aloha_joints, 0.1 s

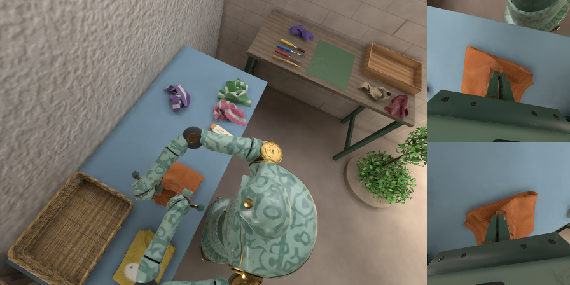R joints 107 -1 -118 71 -112 106 44, 515 -54 97, -7 -36 -93, -17 -92 37, 3. L joints 92 22 -98 119 100 -74 108, 358 -28 98, -6 -36 -93, 16 92 -36, 5. Torso joints 275. Base. Camera 303 151 1148, 1 -44 -90, -96 -26 12
[1.608, 0.388, -1.706, 2.071, 1.741, -1.296, 1.888, 0.05, 1.866, -0.011, -2.051, 1.232, -1.952, 1.856, 0.764, 0.02, 0.275, 0.000, 0.000, 0.000]

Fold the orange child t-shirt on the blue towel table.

[1.560, 0.436, -1.705, 2.077, 1.699, -1.260, 1.832, 0.00, 1.834, -0.071, -2.076, 1.153, -1.957, 1.864, 0.743, 0.05, 0.275, 0.000, 0.000, 0.000]
